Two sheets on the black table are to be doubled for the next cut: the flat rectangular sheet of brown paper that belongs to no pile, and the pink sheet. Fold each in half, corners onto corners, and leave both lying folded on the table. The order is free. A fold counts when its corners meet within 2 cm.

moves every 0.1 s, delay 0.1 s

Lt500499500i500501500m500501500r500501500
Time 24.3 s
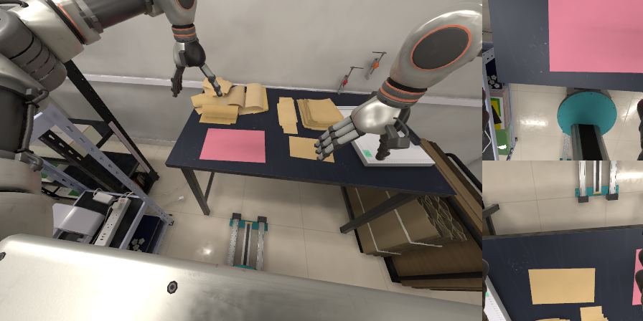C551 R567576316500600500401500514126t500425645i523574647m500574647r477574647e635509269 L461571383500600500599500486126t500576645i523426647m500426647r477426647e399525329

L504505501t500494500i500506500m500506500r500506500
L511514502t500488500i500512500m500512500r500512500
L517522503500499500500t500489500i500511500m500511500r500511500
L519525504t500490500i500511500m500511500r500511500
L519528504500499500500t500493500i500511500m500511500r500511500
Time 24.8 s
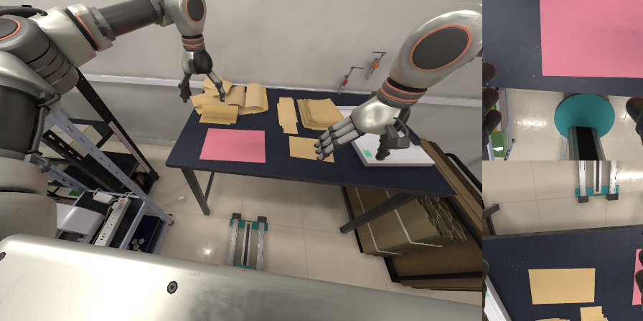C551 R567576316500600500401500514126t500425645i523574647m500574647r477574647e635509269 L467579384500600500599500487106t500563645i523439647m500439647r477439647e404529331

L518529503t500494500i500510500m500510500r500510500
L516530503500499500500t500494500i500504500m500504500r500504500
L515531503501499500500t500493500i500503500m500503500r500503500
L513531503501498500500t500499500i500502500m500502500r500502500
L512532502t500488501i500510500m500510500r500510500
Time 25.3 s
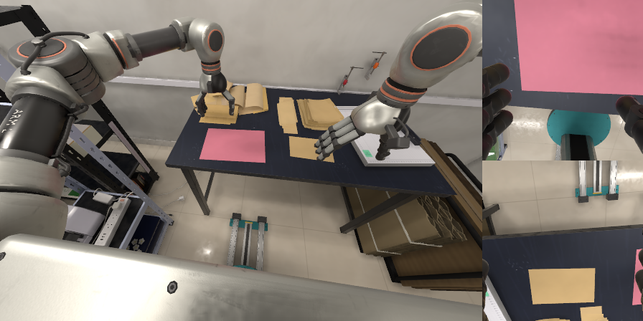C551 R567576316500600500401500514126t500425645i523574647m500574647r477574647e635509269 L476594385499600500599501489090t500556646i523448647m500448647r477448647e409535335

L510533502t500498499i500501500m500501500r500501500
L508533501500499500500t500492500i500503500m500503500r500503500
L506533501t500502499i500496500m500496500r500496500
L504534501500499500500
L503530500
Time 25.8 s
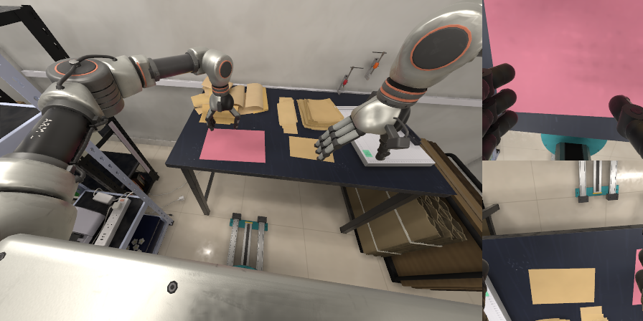C551 R567576316500600500401500514126t500425645i523574647m500574647r477574647e635509269 L480613386499600500600501491082t500551646i523451647m500451647r477451647e414545337

L502523500501499500500
L500514500
L500505500
L500501500
hold
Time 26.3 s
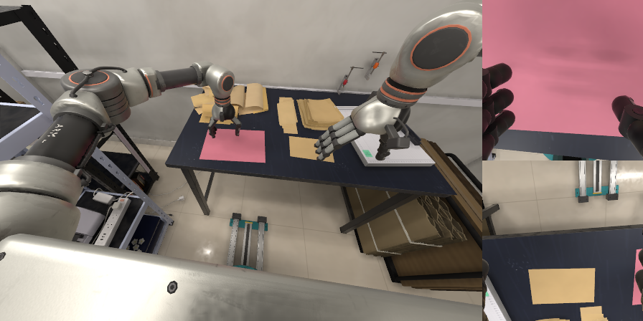C551 R567576316500600500401500514126t500425645i523574647m500574647r477574647e635509269 L481621387499600500600501492086t500553645i523450647m500450647r477450647e416550337

hold
L497503498
L494509495500499499500
L494516495
L497522498
L499523500e502508500
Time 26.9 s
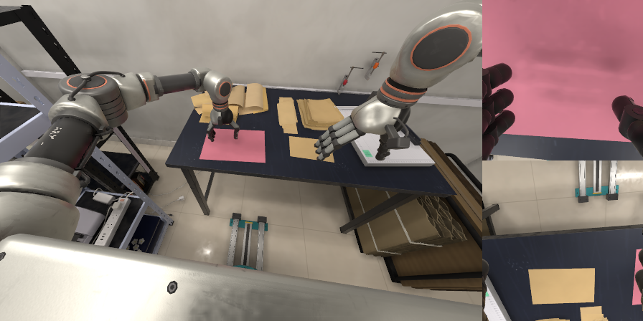C551 R567576316500600500401500514126t500425645i523574647m500574647r477574647e635509269 L479627385500600500600500493086t500553645i523450647m500450647r477450647e413552337

L500520500
L500516500
L500513500500500500500
L500509500
hold
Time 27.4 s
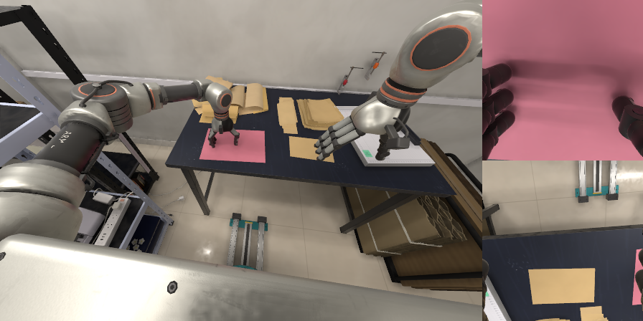C551 R567576316500600500401500514126t500425645i523574647m500574647r477574647e635509269 L479636385500600500600500493086t500553645i523449647m500449647r477449647e415557337

hold
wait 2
L500503500
L500506500
L500508500i500499500
L499509500
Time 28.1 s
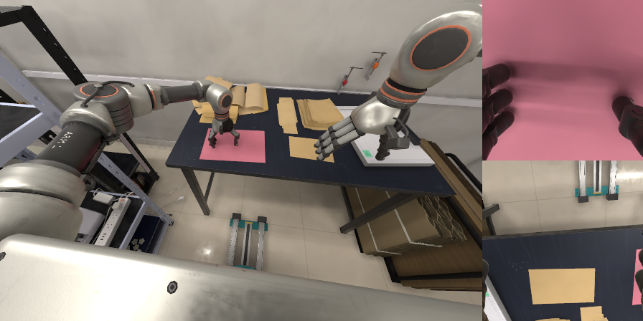C551 R567576316500600500401500514126t500425645i523574647m500574647r477574647e635509269 L479636385499600500600501493086t500553645i523449647m500449647r477449647e415557337

L499510500
hold
Lr500501500
hold
Li500501500m500501500
hold
L499510500r500502500
Lt500495500i500505500m500506500r500506500
L499511500
Li500506500
Lt500499501m500506501r500507501
Li500506501m500506501
hold
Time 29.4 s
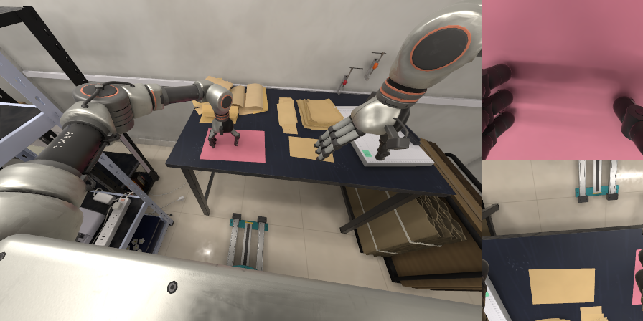C551 R567576316500600500401500514126t500425645i523574647m500574647r477574647e635509269 L479637386499600501600501493086t500554644i523450646m500450646r477450646e415557337

Li500506501m500506501
Lt500498500
hold
Lm500501500r500501500
Li500505500
hold
Lt500489501m500505501r500506501
L500511500t500475499i500512500m500513500r500513500
L500512500t500463495i500519499m500520499r500520499
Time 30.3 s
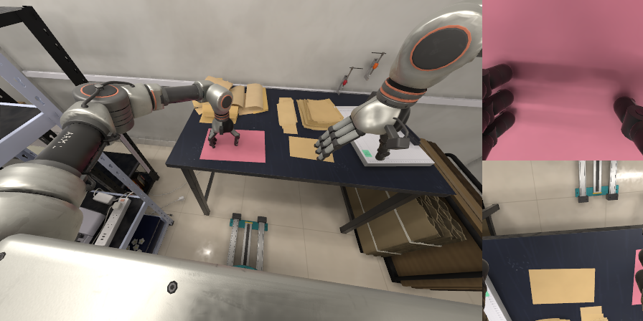C551 R567576316500600500401500514126t500425645i523574647m500574647r477574647e635509269 L479637386499600501600501493086t500554644i523451646m500450646r477450646e415557337

Lt500462494i500520499m500522499r500522499
L499512500t500467493i500518499m500520499r500519499
Lt500476493i500519498m500520498r500518498
Lt500488497i500516499m500516499r500514499
Lt500497501i500510500m500511500r500509500
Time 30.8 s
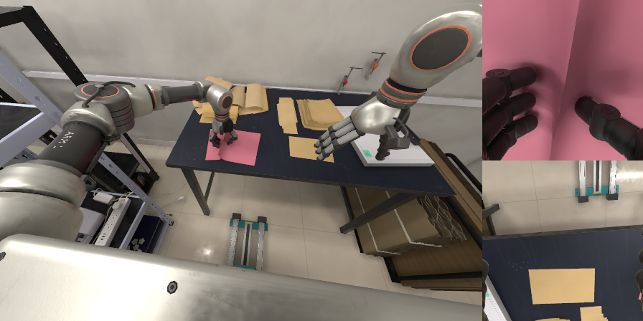C551 R567576316500600500401500514126t500425645i523574647m500574647r477574647e635509269 L479637386498600501600502493024t500516640i523476644m500474644r477476644e416557337

Lt500502502i500504501r500505501
L500511500t500504503i500501502m500503502r500502502
Lt500504502i500500502m500501502r500501502
Lt500504502i500499502r500500502
hold
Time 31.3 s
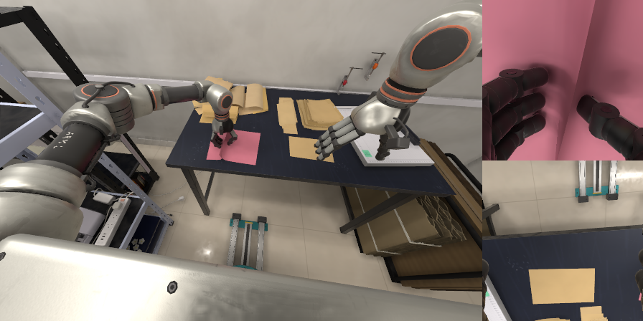C551 R567576316500600500401500514126t500425645i523574647m500574647r477574647e635509270 L479637386499600501600501493026t500521643i523479645m500478645r477478645e415558338

Lt500503501
Li500499501m500500501r500500501
Lt500503501
Li500498501
hold
L500502502499500500500t500502501m500499501r500499501
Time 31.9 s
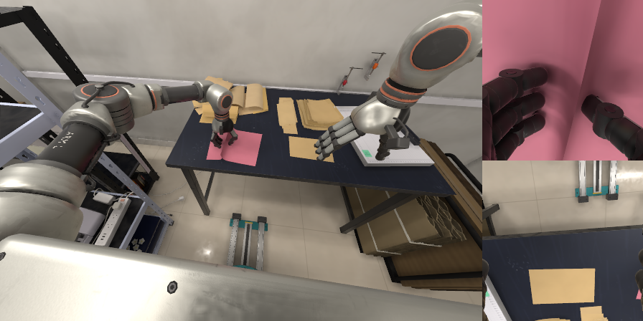C551 R567576316500600500401500514126t500425645i523574647m500574647r477574647e635509269 L479637386499600501600501493030t500525643i523479646m500477645r477478645e415558338

L500501501499500499500t500509502i500490502m500492502r500491502
L500500500499500498500t500519502i500480502m500481502r500480502
L499497498t500524500i500473500m500474500r500474500
L499493499t500522499i500476499m500477499r500479499
L500486500t500519498m500487498
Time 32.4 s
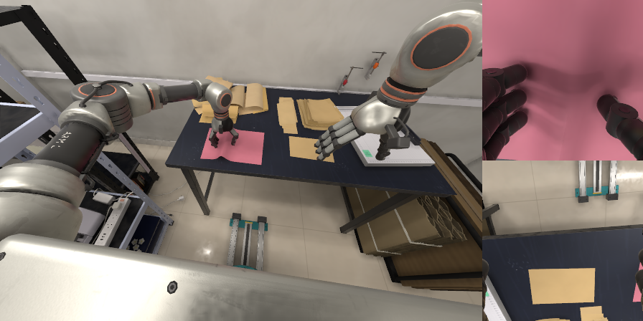C551 R567576316500600500401500514126t500425645i523574647m500574647r477574647e635509269 L479635385500600500600500492075t500546645i523454647m500453647r477454647e414556337

L501482500t500511498i500495499m500495499
L500479500t500503500r500498500
L501479500t500498500
L506479499t500497501
L513479497
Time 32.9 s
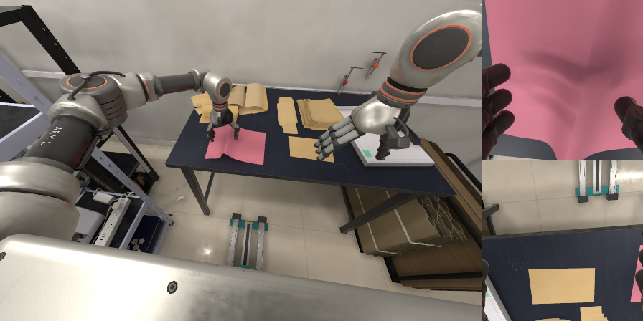C551 R567576316500600500401500514126t500425645i523574647m500574647r477574647e635509269 L480623385500600500600500493087t500554644i523449646m500449646r477449647e414551337

L523484495
L530489494
L528494494
L521498496
L510500498
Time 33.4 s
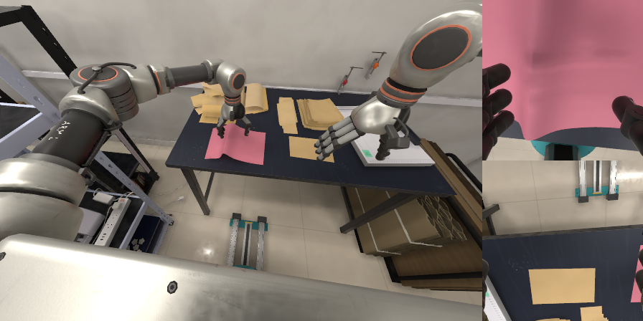C551 R567576316500600500401500514126t500425645i523574647m500574647r477574647e634509269 L492618382500600500600500492087t500553645i523449646m500449646r477449647e421548338

L502501499
L500501500
hold
L503502501
L512506504500503501500
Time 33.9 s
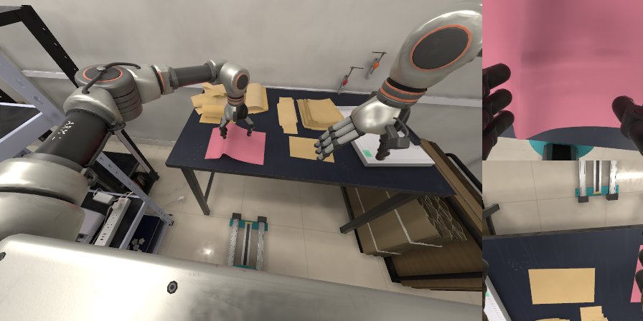C551 R567576316500600500401500514126t500425645i523574647m500574647r477574647e635509269 L494618382500600500600500492087t500553645i523449646m500449646r477449647e424548338

L518511506500505501500
L513513504
L504514501
L500518500
L499522500
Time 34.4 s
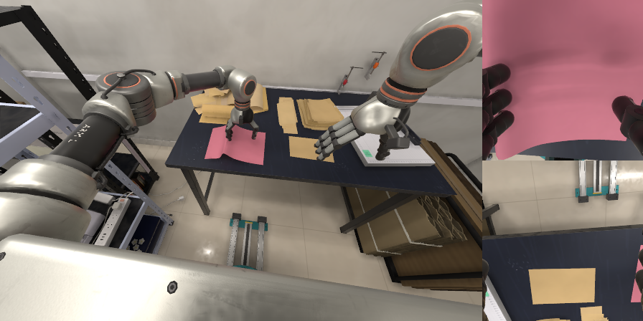C551 R567576316500600500401500514126t500425645i523574647m500574647r477574647e635509269 L499626383499600499599501488087t500553645i523449646m500449646r477449647e432553339

L500521500
L500519500
L500515500
L500514500
L500514500m500501500
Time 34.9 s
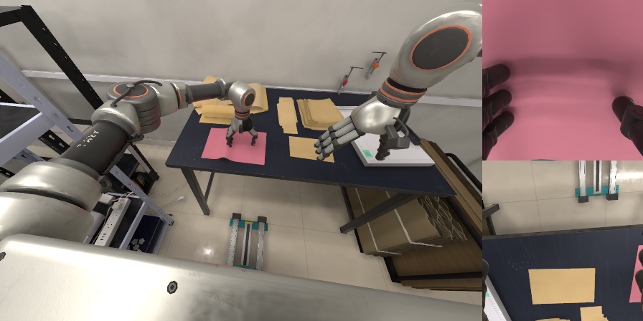C551 R567576316500600500401500514126t500425645i523574647m500574647r477574647e635509269 L499635383499600499599501488087t500553645i523449646m500448646r477449647e433559338

L500515500
L500511500
hold
Li500502501m500501501r500502501
hold
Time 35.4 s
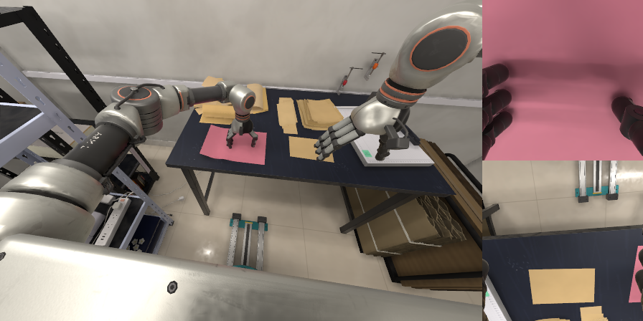C551 R567576316500600500401500514126t500425645i523574647m500574647r477574647e635509269 L499637384499600500599501488086t500552645i523448646m500448646r477448646e433560339

Lt500497500i500505501m500505501r500506501
Lt500496500i500506500
Lm500505500
Lm500505500r500506500
Li500506500
Lt500495501m500506501r500507501
L500511500t500499501i500506501
Li500506501
Li500506501
Lm500505500
Lm500505500
Lm500501500
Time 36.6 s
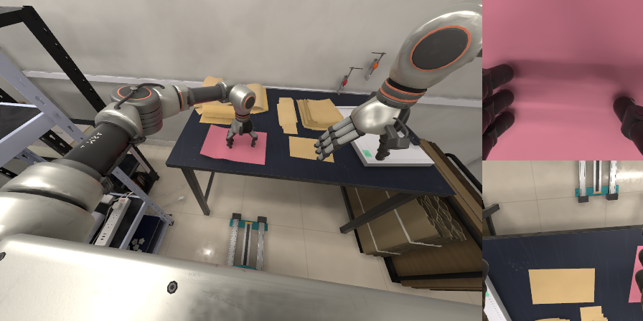C551 R567576316500600500401500514126t500425645i523574647m500574647r477574647e635509269 L499637384499600500599501488085t500553645i523451646m500451646r477449646e433559339

Lm500499500r500501500
Li500501500m500501500
Lt500484500i500508500m500508500r500509501
Lt500471498i500515500m500515500r500516501
Lt500462494i500521499m500521499r500522500
Lt500465493i500520498m500520498r500521499
Lt500467491i500520497m500520497r500521497
Lt500480494i500517498m500517498r500519498
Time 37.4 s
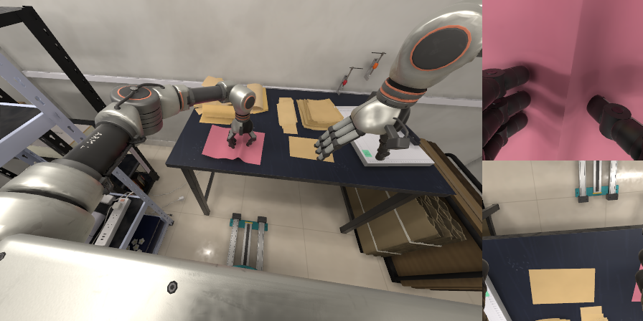C551 R567576316500600500401500514126t500425645i523574647m500574647r477574647e635509269 L499637384498600500599502488041t500525642i523466645m500467645r477464645e433560339

Lt500492499r500514500
Lt500502503i500507501m500506501r500508501
L500510499t500505504i500503502r500504502
Lt500506504m500501502r500502502
Lt500505503i500501502m500500502
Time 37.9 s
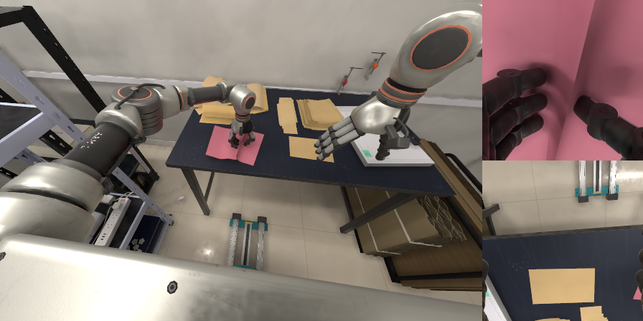C551 R567576316500600500401500514126t500425645i523574647m500574647r477574647e635509269 L499637384498600500599502488022t500519642i523478645m500479645r477477645e434560339

Lr500501501
Lt500503502r500501501
Lt500503502
L500501501499500500500t500504502i500500501m500499501r500500501
L500501501499500499500t500513503i500490502m500489502r500490502
L500501500499500498500t500528502i500473502m500472502r500475502
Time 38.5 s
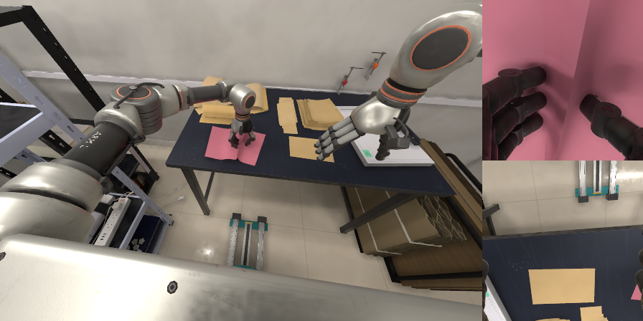C551 R567576316500600500401500514126t500425645i523574647m500574647r477574647e635509269 L499636384499600500599501488032t500527645i523477647m500477647r477474647e433559338

L499498498t500534500i500467501m500464500r500467500
L499494499t500531498i500466498m500468498r500471498
L500487500t500519498i500479497m500477497r500477497
L500480500t500509498i500492498m500489497r500490498
L500477500m500499500r500499500
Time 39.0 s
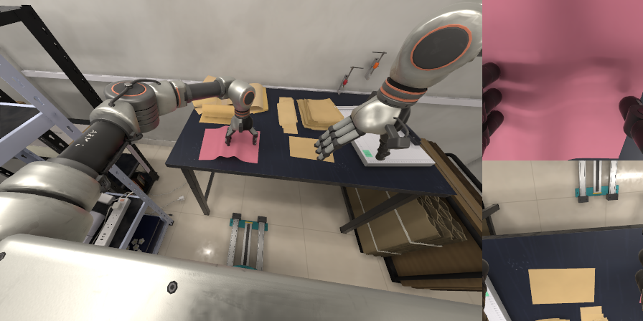C552 R567576316500600500401500514126t500425645i523574647m500574647r477574647e635509268 L499630383500600500599500488107t500561645i523439646m500436646r477436646e431556338

L500478500t500501500m500503501r500504501
L500478500i500501500
L500478500m500502500
L499477500
L496476501
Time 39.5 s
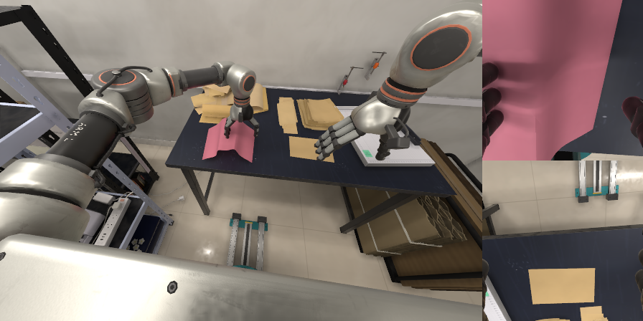C552 R567576316500600500401500514126t500425645i523574647m500574647r477574647e635509269 L499617383500600500599500488105t500562645i523440646m500440647r477439647e430549339

L489476503
L482479505
L481486505
L484494504
L491499502
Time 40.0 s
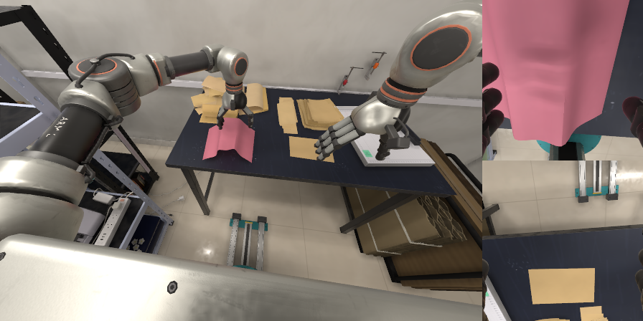C551 R567576316500600500401500514126t500425645i523574647m500574647r477574647e635509269 L492608385500600500599500488105t500562645i523440646m500440646r477439647e424545338

hold
hold
L492507500
L485515499500498500500
L486524499500497500500
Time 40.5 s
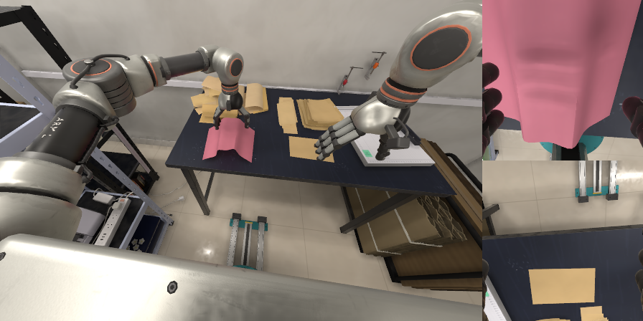C551 R567576316500600500401500514126t500425645i523574647m500574647r477574647e634509269 L488610386500600500599500488105t500562645i523440646m500440646r477439647e421545338

L491529500500498501500
L497526500500498500500
L500520500500498500500
L499511500
hold
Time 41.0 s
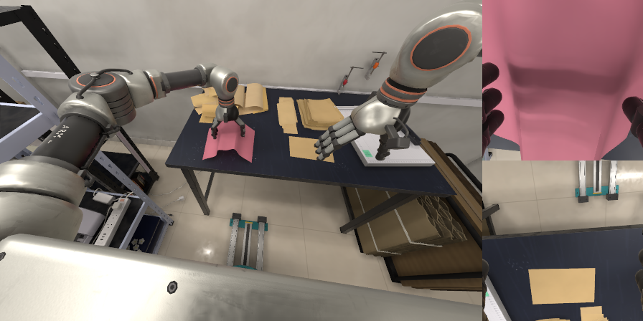C552 R567576316500600500401500514126t500425645i523574647m500574647r477574647e635509269 L485623385500600499600500493105t500562645i523440646m500440646r477439647e418551338

hold
hold
L501499500501500500500t500498500i500504500m500504500r500502500
Lt500496500i500506500m500506500r500505500
Lt500496500i500506500m500506500
Lt500496500i500506500m500506500r500505500
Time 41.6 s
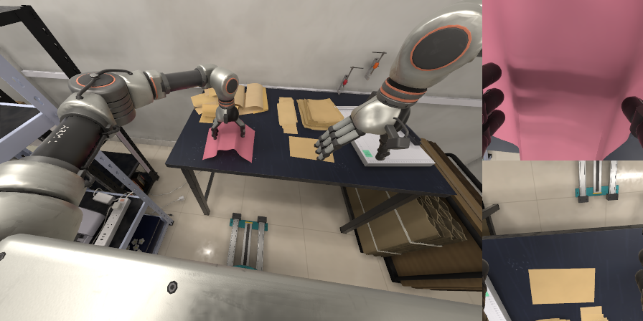C551 R567576316500600500401500514126t500425645i523574647m500574647r477574647e635509269 L485623385500600500600500492099t500560645i523444646m500444646r477442647e418552338

Li500506500m500506500r500505500
Lt500497500i500506500m500506500r500505500
Lt500497500i500506500m500506500r500505500
Lt500496500i500506500m500506500r500505500
Lt500495500i500506500m500506500r500505500
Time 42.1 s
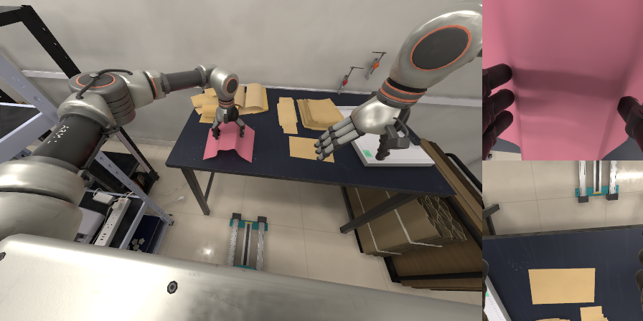C551 R567576316500600500401500514126t500425645i523574647m500574647r477574647e635509269 L485623385500600500600500493088t500557645i523451646m500451646r477449647e418552338

Lt500494500i500506500m500506500r500505500
Lt500494500i500506500m500506500r500505500
Lt500494500i500506500r500505500
Lt500493500m500505500r500505500
L500499500t500493500i500505500m500505500r500505500
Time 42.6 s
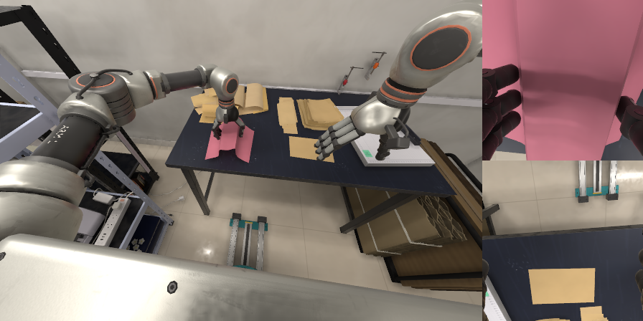C551 R567576316500600500401500514126t500425645i523574647m500574647r477574647e635509269 L485623385500600500600500493077t500553645i523457646m500458646r477456647e418552338

L500495500t500493500i500505500m500505500r500505500
L500490500t500493500i500505500m500505500r500505500
L500487499i500505500m500505500r500505500
L500487499t500494500i500505500m500505500r500505500
L500489500t500499500i500505500m500505500r500505500
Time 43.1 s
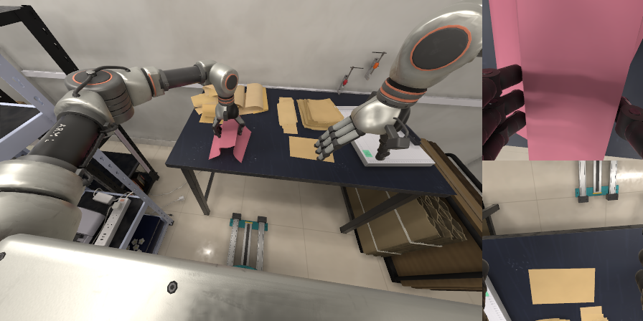C551 R567576316500600500401500514126t500425645i523574647m500574647r477574647e635509269 L485619385500600500600500493069t500548645i523460646m500461647r477462647e418550337

L500491501i500505500m500505500r500505500
L500493500i500505500m500505500r500505500
L500494500i500505500m500505500r500505500
L500496500i500505500m500505500r500505500
L500498500i500505500m500505500r500506500
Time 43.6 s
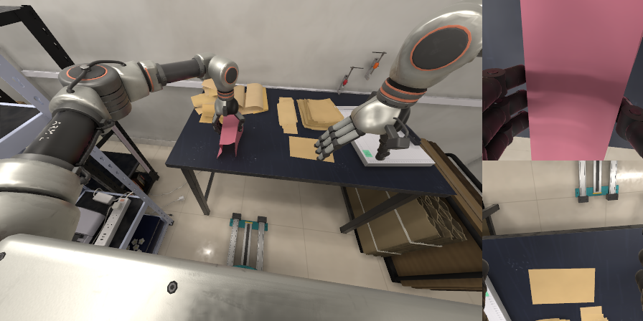C551 R567576316500600500401500514126t500425645i523574647m500574647r477574647e635509269 L485614385500600500600500492066t500549644i523465647m500466647r477466647e417547337

L501499500i500505500m500505500
Li500505500m500506500r500506500
Li500505500m500506500r500506500
Li500506500m500506500r500506500
Lm500506499r500507499
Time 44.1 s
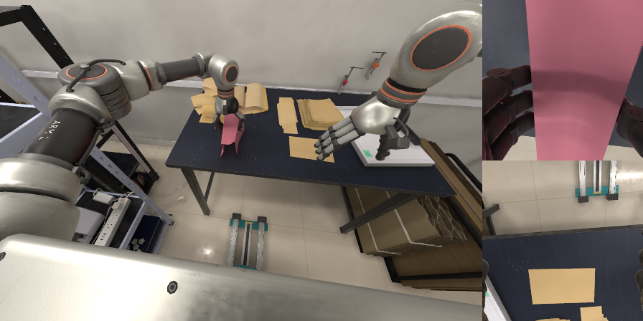C551 R567576316500600500401500514126t500425645i523574647m500574647r477574647e635509269 L485613385500600500600500493061t500550644i523470647m500471647r477472647e417547337

Li500506499m500507499r500507499
Li500506499m500507499r500507499
Li500506500r500506500
Li500506500m500506500r500506500
L500500500500500499500i500506500m500506500r500506500
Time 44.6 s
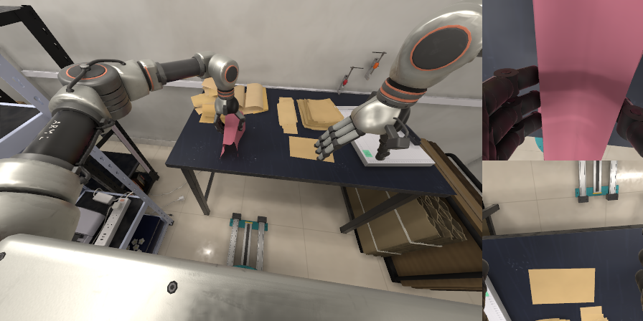C551 R567576316500600500401500514126t500425645i523574647m500574647r477574647e635509269 L485613385500600500600500493056t500550644i523475647m500477647r477478647e417547337

L500500500500500494500i500507499m500506499r500507499
L500500500499500489500i500507499m500507499r500508499
L501501500499500485500i500507499m500507499r500507499
L502501500499500483500i500506499r500507499
L502502500499500483500i500506500m500506500r500507500
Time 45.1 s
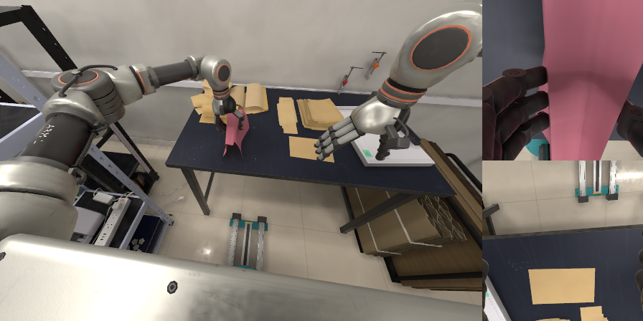C551 R567576316500600500401500514126t500425645i523574647m500574647r477574647e635509269 L486614385514599499599486493050t500550644i523481647m500482647r477484647e411550336

L502503500499500484500i500506500m500506500
L502504500499500487500i500506499m500506499r500507499
L502504500499500490500i500507499m500507499r500508499
L501502500500500494500i500507499m500507499r500508499
Lr500507499
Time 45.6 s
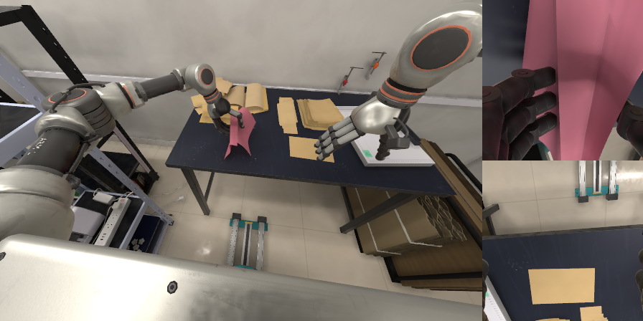C551 R567576316500600500401500514126t500425645i523574647m500574647r477574647e635509269 L487615385539592497592460493044t500550644i523487647m500488647r477491647e401559333

Li500506500m500506500r500507499
Li500506500m500506500r500506499
Li500506500m500506500
Li500507499m500506499
Lt500494500i500503498m500503498r500503498
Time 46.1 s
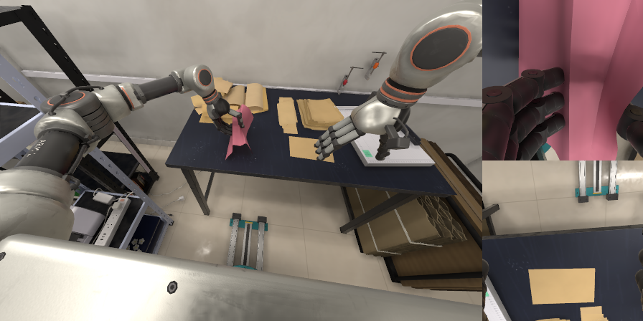C551 R567576316500600500401500514126t500425645i523574647m500574647r477574647e635509269 L487615385541591498591459493037t500550644i523494648m500496648r477498647e400560332

Lt500487500i500505497m500506497r500506497
Lt500481499i500507496m500508496r500508496
Lt500481499i500508497r500508497
Lt500484498i500508497m500508497
Lt500487498i500507498
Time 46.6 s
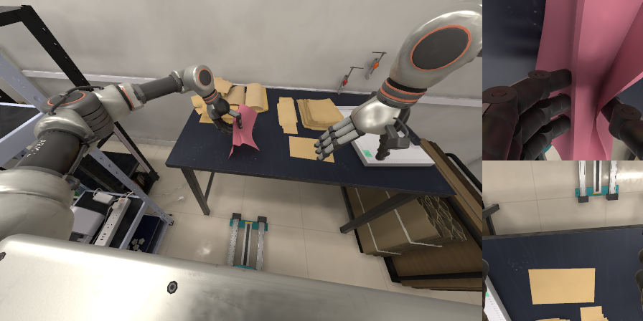C551 R567576316500600500401500514126t500425645i523574647m500574647r477574647e635509269 L487615385541591498591459493020t500539645i523500645m500501645r477503645e400560332

Lt500489498
Lt500490499
Lt500491498
hold
Lt500493498
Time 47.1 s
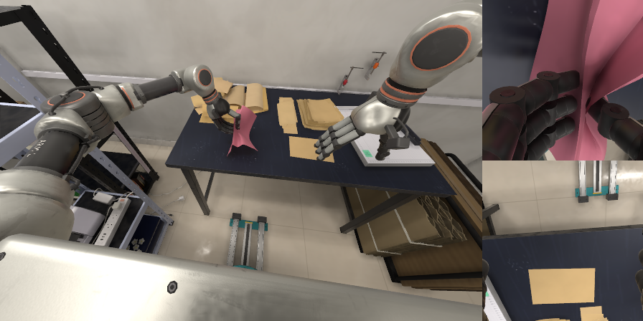C551 R567576316500600500401500514126t500425645i523574647m500574647r477574647e635509269 L487615385541591498591459493006t500529644i523506643m500505644r477506644e400560332

hold
hold
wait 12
L503498499499494501500
L505496497497489502500e502489502
L507494497497486503500e503487502
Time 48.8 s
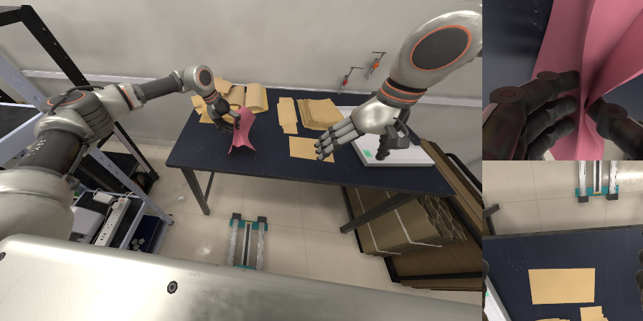C552 R567576316500600500401500514126t500425645i523574647m500574647r477574647e635509269 L488614385540591499591460499005t500528643i523506643m500505644r477506644e401558333

L508492497497484504500
L509493496496483505500
L509494497496483505500
L510494496497483504500
L510495496497483504500
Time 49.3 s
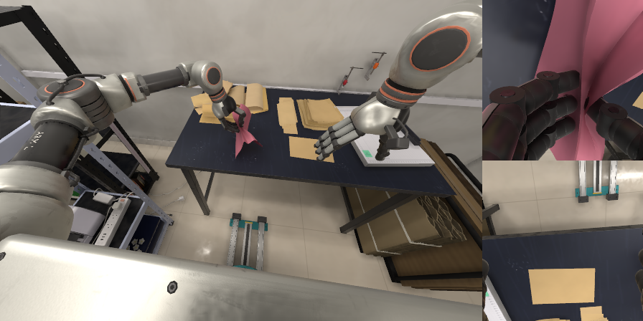C551 R567576316500600500401500514126t500425645i523574647m500574647r477574647e635509269 L492611383533594503590467527005t500528643i523506643m500505644r477506644e404553334

L510495496497483504500
L510496497497483504500
L510497496496484504500
L510497496496484504500
L511498496496483504500
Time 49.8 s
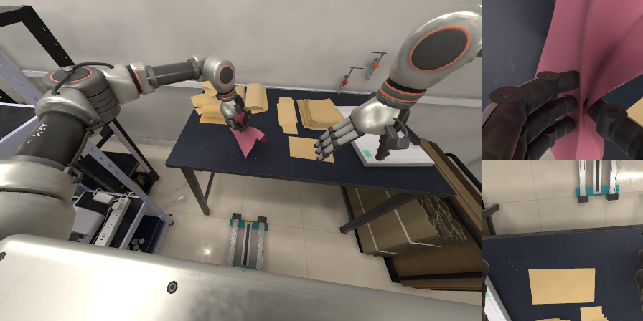C551 R567576316500600500401500514126t500425645i523574647m500574647r477574647e635509269 L498609381523597507577477559005t500527643i523506643m500505644r477506644e413547336

L511499496497483505500
L511500497497483505500
L511500496496483504500
L511501496497484504500
L510502496497484504500
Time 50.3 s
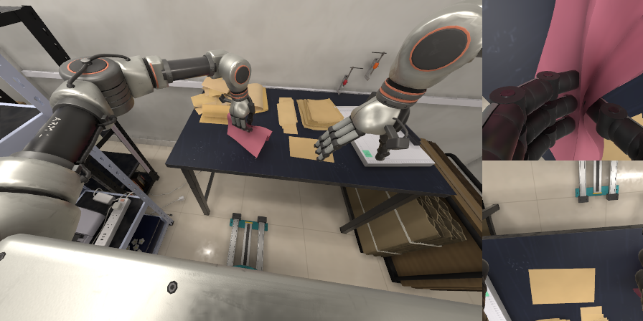C551 R567576316500600500401500514126t500425645i523574647m500574647r477574647e635509269 L503609379514599506557487581005t500527643i523506643m500505644r477506644e421544338

L510503497497483504500
L510504497497483504500
L510505496496483504500
L509505497496484504500
L508504498498487503500
